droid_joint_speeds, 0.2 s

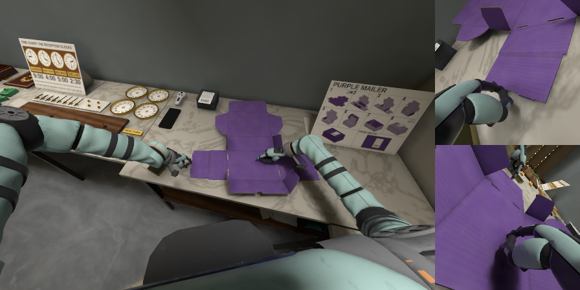R joints 8 44 -7 92 100 -79 -38, 412 -321 6, 4 4 -100, 48 88 6, 0, tips 27 65 79, 24 93 102, 5 34 54. L joints 89 40 -119 100 53 -30 82, 430 85 16, -18 7 -98, -77 62 19, 0, tips 28 -65 79, 22 -92 102, 5 -34 54. Torso joints 295. Base. Head -10 49. Camera 100 -14 616, 59 -11 -80, -17 -99 1

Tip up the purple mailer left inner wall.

[0.00, 0.00, 0.01, -0.01, 0.01, 0.00, -0.01, 1.00, 0.000, 0.000, 0.000, 0.001, 0.005, -0.001, 0.000, 0.000, 0.000, -0.14, 0.07, 0.11, -0.04, -0.10, 0.20, -0.01, 1.00, 0.000, 0.000, 0.000, -0.002, 0.005, 0.003, 0.000, 0.000, 0.000, 0.000, 0.000, 0.000, 0.00, 0.00, 0.00]
